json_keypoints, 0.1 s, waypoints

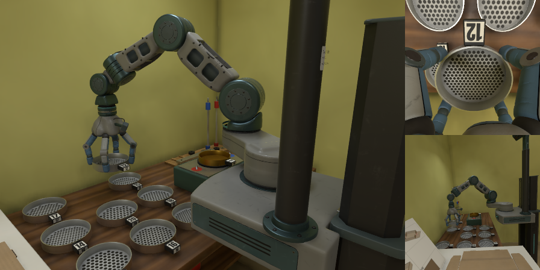R 622 97 138, 1 0 -100, 70 71 0, 117, tips 0 -66 157, 68 0 158, 0 70 158, -67 0 157. Base. Camera -235 576 478, 65 -72 -26, -74 -67 0
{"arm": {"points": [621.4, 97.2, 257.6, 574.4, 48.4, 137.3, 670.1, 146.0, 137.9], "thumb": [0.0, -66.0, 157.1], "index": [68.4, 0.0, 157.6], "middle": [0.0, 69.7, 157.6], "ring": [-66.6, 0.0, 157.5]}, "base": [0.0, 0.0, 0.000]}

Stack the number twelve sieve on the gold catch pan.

{"arm": {"points": [593.3, 50.2, 279.5, 550.3, 6.5, 159.6, 635.8, 93.7, 159.4], "thumb": [0.0, -49.1, 156.3], "index": [42.4, 0.0, 156.5], "middle": [0.0, 42.3, 155.6], "ring": [-41.4, 0.0, 155.4]}, "base": [0.1, 0.0, 0.000]}
